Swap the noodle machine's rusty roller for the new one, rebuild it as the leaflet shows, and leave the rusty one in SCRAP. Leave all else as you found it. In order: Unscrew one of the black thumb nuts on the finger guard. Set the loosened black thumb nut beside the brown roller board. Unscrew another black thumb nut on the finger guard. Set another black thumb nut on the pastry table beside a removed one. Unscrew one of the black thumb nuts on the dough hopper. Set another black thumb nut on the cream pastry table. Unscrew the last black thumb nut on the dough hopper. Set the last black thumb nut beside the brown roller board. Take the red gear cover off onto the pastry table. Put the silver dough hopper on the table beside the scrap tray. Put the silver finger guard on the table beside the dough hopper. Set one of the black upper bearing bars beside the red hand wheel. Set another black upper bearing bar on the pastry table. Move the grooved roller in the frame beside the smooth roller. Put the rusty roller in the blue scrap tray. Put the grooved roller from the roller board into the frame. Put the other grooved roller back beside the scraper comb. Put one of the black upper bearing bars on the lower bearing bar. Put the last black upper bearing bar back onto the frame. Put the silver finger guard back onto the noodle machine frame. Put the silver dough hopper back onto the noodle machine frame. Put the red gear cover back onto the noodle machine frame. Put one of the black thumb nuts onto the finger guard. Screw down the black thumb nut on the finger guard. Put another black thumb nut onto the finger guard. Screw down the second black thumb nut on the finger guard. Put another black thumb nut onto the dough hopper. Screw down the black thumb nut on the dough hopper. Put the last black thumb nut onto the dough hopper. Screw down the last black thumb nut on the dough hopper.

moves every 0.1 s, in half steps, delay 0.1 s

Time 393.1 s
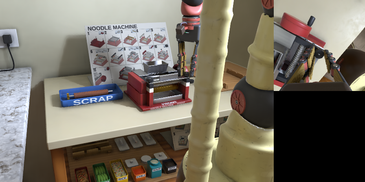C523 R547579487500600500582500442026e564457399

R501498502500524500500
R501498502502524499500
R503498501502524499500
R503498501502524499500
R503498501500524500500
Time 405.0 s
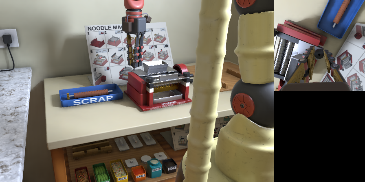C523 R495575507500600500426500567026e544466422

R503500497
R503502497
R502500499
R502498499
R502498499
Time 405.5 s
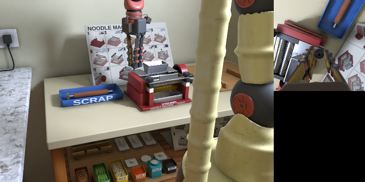C523 R495576506500600500426500567026e544466422

R502502499
R502502499
R502504499
R502502499
R502502499
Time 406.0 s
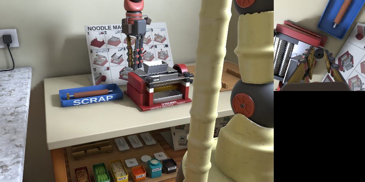C523 R495577506500600500426500567026e543466422

R504500499
R504500499
hold
R502500499
R503500501
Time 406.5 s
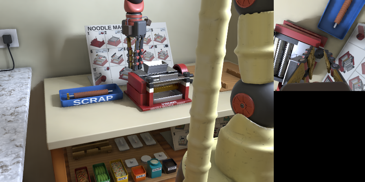C523 R495578506500600500426500567026e543466423

R503502501
hold
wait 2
R502504499
R503502497
hold
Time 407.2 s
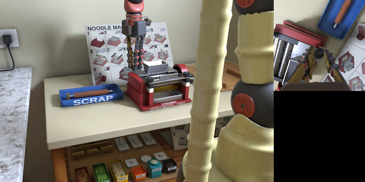C523 R495578506500600500426500567026e543466423

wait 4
R501502497
hold
R502502499
R503502501
R504502501
R506502498
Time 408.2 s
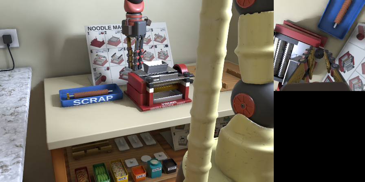C523 R495578506500600500426500567026e543466423

hold
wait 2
R505502496
R505504494
R505502494
R503502495
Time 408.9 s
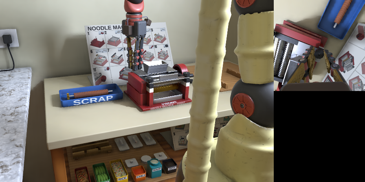C523 R495578506500600500426499567026e543466422

R502504493
R500504494
R499504496
hold
R499504498
R497504499
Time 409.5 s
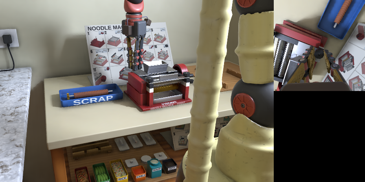C523 R495578506500600501426499567026e543466422

R498504501
R499502503
hold
R499502504
R501502504
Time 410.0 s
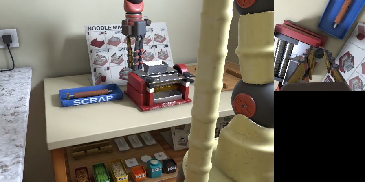C523 R495578506500600500426500567026e543466423

R504502501
R506502498
R507502496
R506502494
R508500493
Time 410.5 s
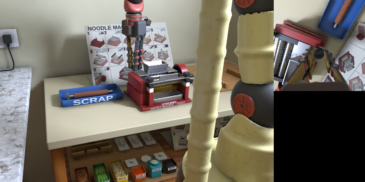C523 R495578506500600500426500567026e543466423

R506502492500502500500
hold
R504502492
R506502494
R508504493
R510504491
